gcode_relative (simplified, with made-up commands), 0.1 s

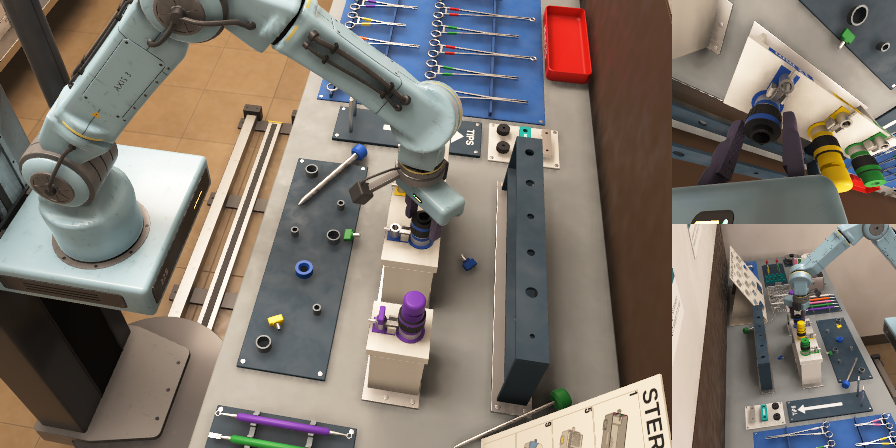R 593 29 161, 1 1 -100, -73 69 0, 44. Base. Camera 597 -623 917, -12 62 -77, 98 19 0

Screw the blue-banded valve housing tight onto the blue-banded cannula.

G91 G1 X-1.8 Y-4.0 Z-0.1 A-0.3 B0.0 C11.8 S43.6
